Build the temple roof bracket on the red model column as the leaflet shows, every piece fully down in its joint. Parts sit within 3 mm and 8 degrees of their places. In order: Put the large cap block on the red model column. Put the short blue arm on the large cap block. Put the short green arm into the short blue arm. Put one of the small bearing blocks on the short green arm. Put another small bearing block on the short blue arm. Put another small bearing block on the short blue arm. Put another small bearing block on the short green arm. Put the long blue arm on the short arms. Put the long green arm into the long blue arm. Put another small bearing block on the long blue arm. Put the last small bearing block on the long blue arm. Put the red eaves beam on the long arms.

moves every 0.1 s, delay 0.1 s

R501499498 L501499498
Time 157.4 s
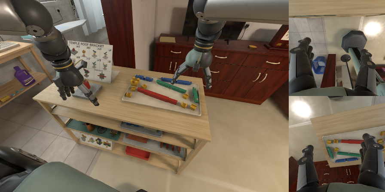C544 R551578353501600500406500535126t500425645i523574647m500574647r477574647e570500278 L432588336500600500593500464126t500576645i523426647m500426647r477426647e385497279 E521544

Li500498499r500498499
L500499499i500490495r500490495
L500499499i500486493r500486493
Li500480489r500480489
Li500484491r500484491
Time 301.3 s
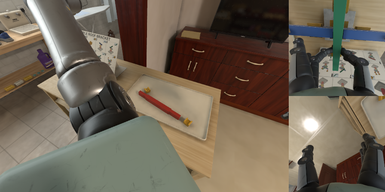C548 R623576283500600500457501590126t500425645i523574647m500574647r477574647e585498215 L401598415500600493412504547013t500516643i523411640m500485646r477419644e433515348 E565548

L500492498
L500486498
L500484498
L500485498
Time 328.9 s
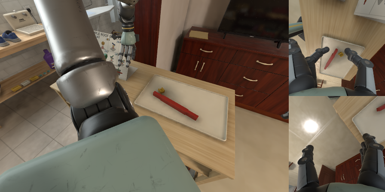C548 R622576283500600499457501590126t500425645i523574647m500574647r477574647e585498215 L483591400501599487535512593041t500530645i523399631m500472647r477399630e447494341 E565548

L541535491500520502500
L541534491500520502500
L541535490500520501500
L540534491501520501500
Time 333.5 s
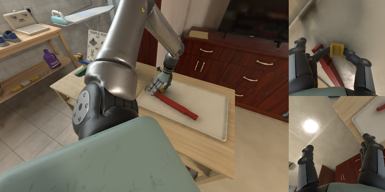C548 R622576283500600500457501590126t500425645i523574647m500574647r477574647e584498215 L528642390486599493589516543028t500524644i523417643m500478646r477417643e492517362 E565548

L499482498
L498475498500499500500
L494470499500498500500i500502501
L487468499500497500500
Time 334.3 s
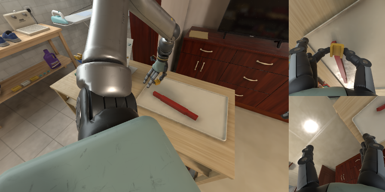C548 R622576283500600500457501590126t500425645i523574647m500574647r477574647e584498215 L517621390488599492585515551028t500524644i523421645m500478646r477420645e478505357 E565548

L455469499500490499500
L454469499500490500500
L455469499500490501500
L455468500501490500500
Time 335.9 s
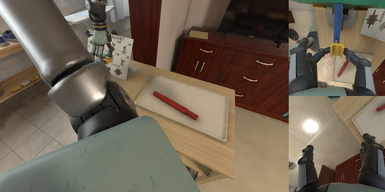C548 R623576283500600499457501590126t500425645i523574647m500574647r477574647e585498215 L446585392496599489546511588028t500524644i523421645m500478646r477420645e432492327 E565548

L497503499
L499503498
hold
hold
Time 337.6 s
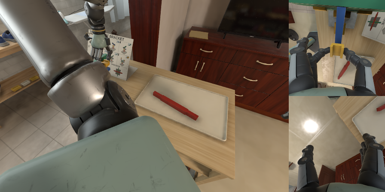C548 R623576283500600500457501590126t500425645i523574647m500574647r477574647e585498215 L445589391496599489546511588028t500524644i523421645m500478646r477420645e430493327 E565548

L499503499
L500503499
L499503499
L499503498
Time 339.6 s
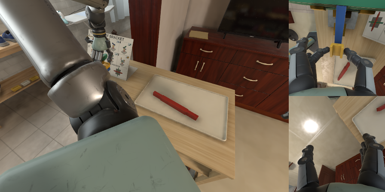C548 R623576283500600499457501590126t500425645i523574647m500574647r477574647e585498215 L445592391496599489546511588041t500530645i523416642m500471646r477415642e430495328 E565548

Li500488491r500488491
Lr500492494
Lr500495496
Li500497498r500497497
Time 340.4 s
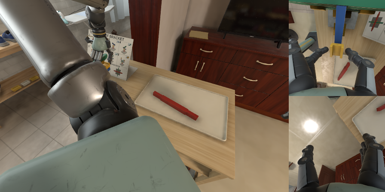C548 R623576283500600500457501590126t500425645i523574647m500574647r477574647e585498215 L445592391496599489546511588045t500532645i523401632m500470646r477401632e430495328 E565548

L500488498
L501480498r500496497
L505477497r500497497
L510480495501501500500t500495499i500501501m500507499r500498498
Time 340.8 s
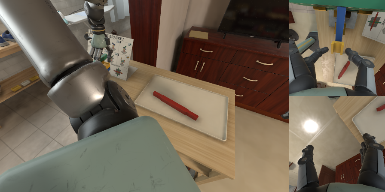C548 R623576283500600499457501590126t500425645i523574647m500574647r477574647e585498215 L445586391496599489546511588045t500532645i523398630m500470646r477399631e432491326 E565548

L518487493t500499500i500500499m500501500r500499499
L527494490501502499500t500497500m500505500
L535504487501503499500t500500501m500499501
L540512486i500496497
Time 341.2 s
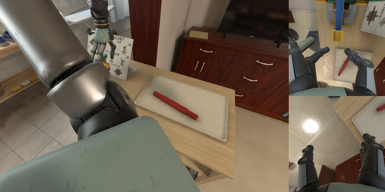C548 R622576283500600500457501590126t500425645i523574647m500574647r477574647e585498215 L455581388496600491548510587039t500530645i523400632m500473646r477397629e432490324 E565548

L543519485501502499500i500496496m500498500
L544523485501503499500
L544524484501503499500i500499499
L543524485502503499500
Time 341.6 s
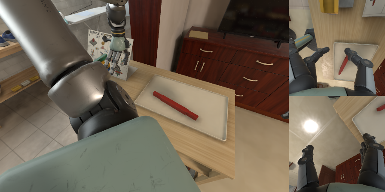C548 R622576283500600499457501590126t500425645i523574647m500574647r477574647e585498215 L474590382496600493551508585041t500530645i523398629m500472646r477397629e432495331 E565548

L544524485502503499500
L544524484501503499500
L544524484501503499500
L543524485501503498500
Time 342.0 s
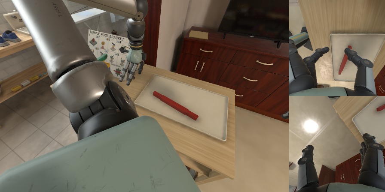C548 R622576283500600500457501590126t500425645i523574647m500574647r477574647e585498215 L491600376497600495555506583041t500530645i523397629m500472646r477397629e436500339 E565548

L543524485501503498500
L544524484502503499500
L544524484502503499500
L543524484501503499500
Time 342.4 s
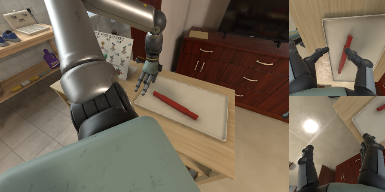C548 R622576283500600500457501590126t500425645i523574647m500574647r477574647e585498215 L510611370498600497559504581041t500530645i523398629m500472646r477397629e446508352 E565548

L542523485501502499500
L542522486502502498500
L538520486502503498500
L533517487501503498500
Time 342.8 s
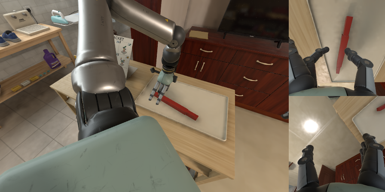C548 R622576283500600499457501590126t500425645i523574647m500574647r477574647e584498215 L529622364498600499561502579041t500530645i523398629m500472646r477397629e465513361 E565548

L528514490
L521511492500501499500
L515508494501502499500
L510504496
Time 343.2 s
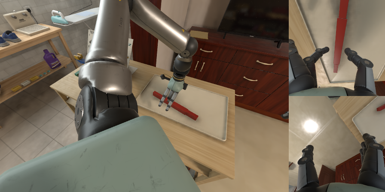C548 R622576283500600499457501590126t500425645i523574647m500574647r477574647e584498215 L542629359499600500564501577041t500530645i523398629m500472646r477397629e482513362 E565548

L505501497
hold
hold
L499499499
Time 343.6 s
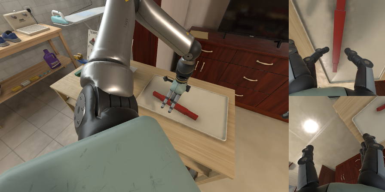C548 R622576283500600500457501590126t500425645i523574647m500574647r477574647e584498215 L544630359500600500564500576041t500530645i523398629m500472646r477397629e484513362 E565548

hold
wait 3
L499501499
L499504500
L499509501
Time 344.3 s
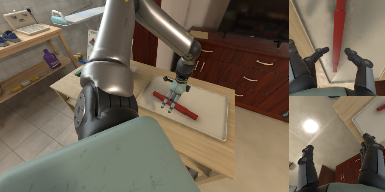C548 R622576283500600500457501590126t500425645i523574647m500574647r477574647e584498215 L544631359500600500565500576041t500530645i523398629m500472646r477397629e484514362 E565548

L499513501
L499515500
L499514499t500497499m500501500
L499511499t500494499m500505500
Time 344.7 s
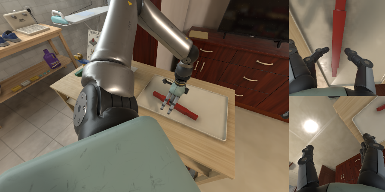C548 R622576283500600500457501590126t500425645i523574647m500574647r477574647e584498215 L544637359500600500564500576041t500530645i523398629m500472646r477397629e487517363 E565548

L500508499t500491500m500508500
L499505499t500495500m500510500
L499502499t500496500m500505500
Lt500495500m500501500
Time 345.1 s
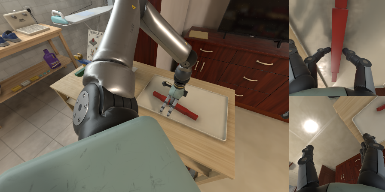C548 R622576283500600500457501590126t500425645i523574647m500574647r477574647e584498215 L544641360500600500564500576027t500523645i523398629m500479647r477397629e488518364 E565548

Lt500493498i500502501m500510497r500502502
Lt500484494i500506505m500525489r500506505
Lt500477489i500506505m500536481
Lt500479490i500506505m500532483r500506505
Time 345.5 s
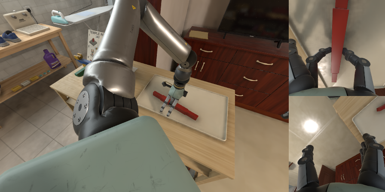C548 R622576283500600500457501590126t500425645i523574647m500574647r477574647e584498215 L544641360500600500564500576022t500521644i523402633m500481646r477402633e488518364 E565548

Lt500479491i500506505m500531484r500506505
Lt500480492i500507505m500531485r500506505
Li500507504r500507505
Li500507504
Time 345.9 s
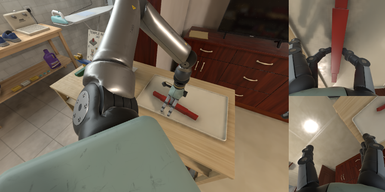C548 R622576283500600500457501590126t500425645i523574647m500574647r477574647e584498215 L544641360500600500564500576022t500520644i523409638m500481646r477408638e488518364 E565548

Lt500481492i500507504
Li500507504m500530486r500503502
Li500507504r500504502
Li500507503
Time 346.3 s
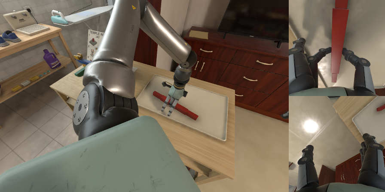C548 R622576283500600500457501590126t500425645i523574647m500574647r477574647e584498215 L544641360500600500564500576022t500520644i523417643m500481646r477412641e488518364 E565548

L500495498
L499490499r500504502
L497482499
L494475500r500504502
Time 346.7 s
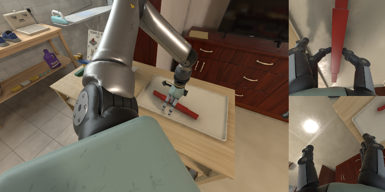C548 R622576283500600499457501590126t500425645i523574647m500574647r477574647e584498215 L543637359500600500564500576022t500520644i523422645m500481646r477417643e485517363 E565548

L487470504
L477468507500499500500t500481493r500503501
L468465510500498501500
L462464512500498501500r500503501
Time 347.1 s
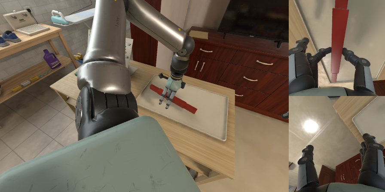C548 R622576283500600500457501590126t500425645i523574647m500574647r477574647e584498215 L534624363500600500564500577022t500520644i523422645m500481646r477421644e470513361 E565548

L460464512500498501500
L460465512500497501500t500482493m500528487e456495487
L460465512e461490482
L460464512500498501500m500527488e468477473
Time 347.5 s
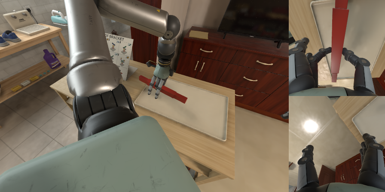C548 R622576283500600499457501590126t500425645i523574647m500574647r477574647e585498215 L518609369500600500561500579022t500520644i523422645m500481646r477422645e449511355 E565548

L459463513500497501500t500483493e473468466
L459463513e477472467
L460464513500498501500e479480470
L460464513500498501500e483483471
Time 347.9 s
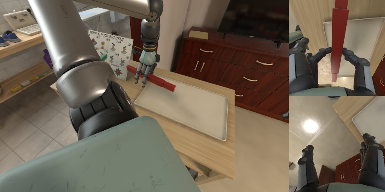C548 R622576283500600500457500590126t500425645i523574647m500574647r477574647e585498215 L501594375500600500559500581022t500520644i523422645m500481646r477422645e437500341 E565548

L460465513500498501500e486484472
L460466512500498501500e490484474
L461473512500498501500
L461481512500498500500
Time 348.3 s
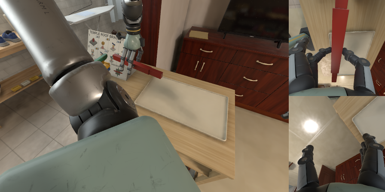C548 R622576283500600500457501590126t500425645i523574647m500574647r477574647e585498215 L483580381499600500556501583022t500520644i523422645m500481646r477422645e431494329 E565548

L456490514500497500500
L450495516500497501500
L449498516500497501500
L449499516501497501500
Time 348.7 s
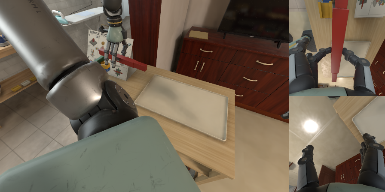C548 R622576283500600500457501590126t500425645i523574647m500574647r477574647e585498215 L463578388500600499553501585022t500520644i523422645m500481646r477422645e428493323 E565548

L449499516501497501500
L448498516
L451498515500498501500
L453499515500497501500
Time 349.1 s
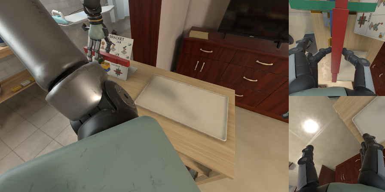C548 R623576283500600500457501590126t500425645i523574647m500574647r477574647e585498215 L441578396499600499550501587022t500520644i523422645m500481646r477422645e427493323 E565548

L458500514
L464500511501498501500
L471501508
L479503505500499501500
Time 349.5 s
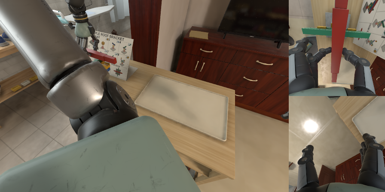C548 R623576283500600500457501590126t500425645i523574647m500574647r477574647e585498215 L425579402499600499547501588022t500520644i523422645m500481646r477422645e429494326 E565548

L487504503
L493504501
L497503499
L499502498
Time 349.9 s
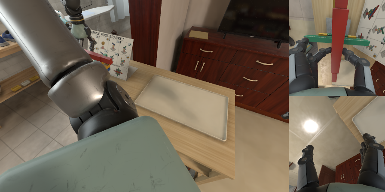C548 R623576283500600499457501590126t500425645i523574647m500574647r477574647e585498215 L421581403498600499546502589022t500520644i523422645m500481646r477422645e429496328 E565548

hold
hold
L499499499
hold
hold
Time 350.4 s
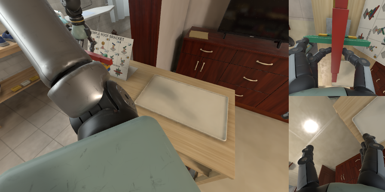C548 R623576283500600499457501590126t500425645i523574647m500574647r477574647e585498215 L421582403498600499546502589022t500520644i523422645m500481646r477422645e428496328 E565548

hold
L500498498
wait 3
L499500499
L499502499500499499500
L498503499
L498503500500499499500
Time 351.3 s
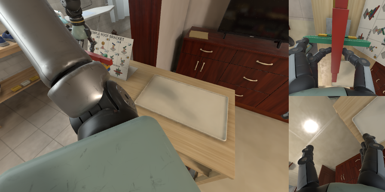C548 R623576283500600500457501590126t500425645i523574647m500574647r477574647e585498215 L421582403499600498546502589022t500520644i523422645m500481646r477422645e428497328 E565548

L499503500500500499500
L499503499
L499503498
L500503498
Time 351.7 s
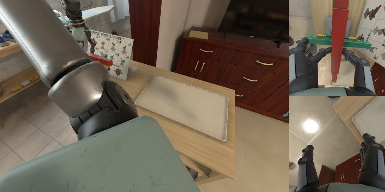C548 R623576283500600499457501590126t500425645i523574647m500574647r477574647e585498215 L421584404500600498546502589022t500520644i523422645m500481646r477422645e427498329 E565548

L500503498
L500503498
L500504498
hold
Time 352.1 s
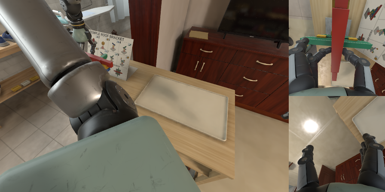C548 R623576283500600500457501590126t500425645i523574647m500574647r477574647e585498216 L421585404500600499546501589022t500520644i523422645m500481646r477422645e427498329 E565548

hold
hold
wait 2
L500502499
L500500499
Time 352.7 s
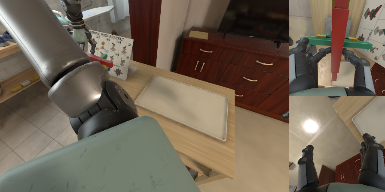C548 R623576283500600500457501590126t500425645i523574647m500574647r477574647e585498216 L421585404500600499546501589022t500520644i523422645m500481646r477422645e427498329 E565548

L500498498
L499495498
L499493498
L500493498
